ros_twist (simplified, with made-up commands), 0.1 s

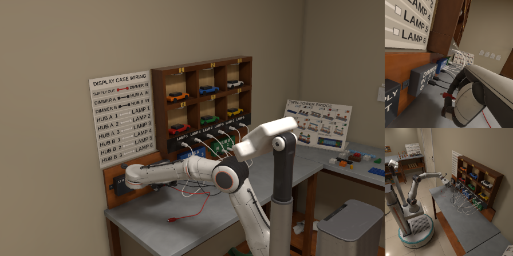R 711 -23 90, 39 -35 -85, 1 -92 39, 0, tips 25 52 154, 26 80 157, 9 64 89, -14 61 79, -31 60 72. Base. Camera -484 790 835, 73 -61 -31, -65 -76 -4

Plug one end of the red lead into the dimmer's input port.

twist: {linear: {x: 0.140, y: 0.001, z: -0.006}, angular: {x: -0.06, y: -0.08, z: -0.06}}
gripper: {position: 0.000}
thumb: {thumb_x: 0.000, thumb_y: 0.000, thumb_z: 0.000}
index: {index_x: 0.000, index_y: 0.000, index_z: 0.000}
middle: {middle_x: 0.000, middle_y: 0.000, middle_z: 0.000}
ring: {ring_x: 0.000, ring_y: 0.000, ring_z: 0.000}
little: {little_x: 0.000, little_y: 0.000, little_z: 0.000}
cmd_vel: {linear: {x: 0.000, y: 0.000}, angular: {z: 0.00}}
